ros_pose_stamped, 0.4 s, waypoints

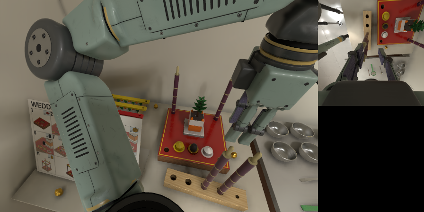R 367 -223 1114, 1 0 -100, 87 -49 1, 40. Base. Head -14 44. Camera 235 -20 1346, 70 -18 -70, -25 -97 0
pose: {position: {x: 0.3673, y: -0.2233, z: 1.1141}, orientation: {x: 0.863, y: 0.505, z: 0.004, w: 0.001}}
gripper: {position: 0.0400}
base: {forward: 0.0000, left: 0.0000, turn_left: 0.000}
head: {pan: -0.249, tilt: 0.772}

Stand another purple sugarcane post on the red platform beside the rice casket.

pose: {position: {x: 0.3378, y: -0.2236, z: 1.1016}, orientation: {x: 0.865, y: 0.501, z: -0.001, w: -0.002}}
base: {forward: 0.0001, left: -0.0001, turn_left: 0.000}
